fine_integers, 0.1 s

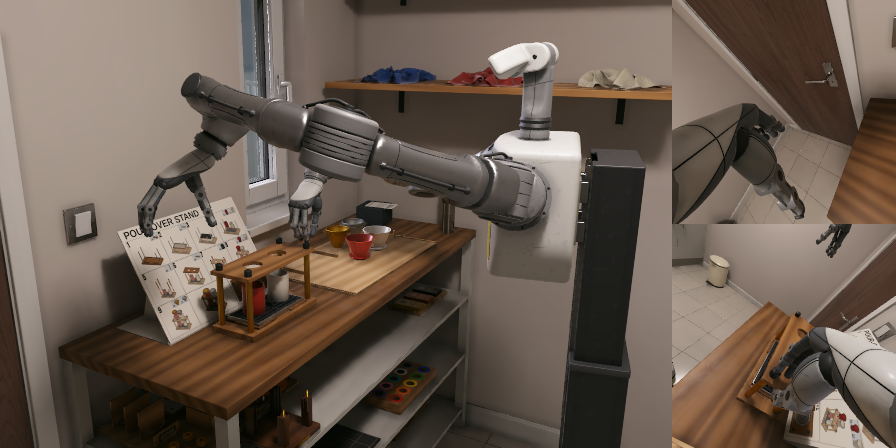R 629 -126 1059, 0 1 -100, 22 98 1, 26, tips 15 30 134, 26 72 136, 7 72 135, -11 44 71. L 676 410 1228, 0 0 -100, -71 -71 1, 104, tips 9 10 133, 25 -112 135, 7 -113 135, -11 -113 131. Base. Camera -7 1433 1564, 32 -91 -27, -94 -33 -1
62905,-12572,105856,-3431,-31207,-230,2639,1513,2961,13398,2592,7221,13645,694,7220,13480,-1089,4363,7102,67636,40975,122822,28977,-12014,-29,10370,877,991,13309,2491,-11246,13485,651,-11256,13531,-1137,-11315,13132,0,0,0

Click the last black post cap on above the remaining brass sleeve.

62751,-11539,105904,-3444,-31240,131,2658,1507,2936,13394,2565,7300,13689,696,7205,13476,-1088,4382,7073,67755,40898,122844,28989,-12019,-37,10370,877,991,13309,2492,-11246,13485,651,-11256,13531,-1137,-11315,13132,9,-8,3
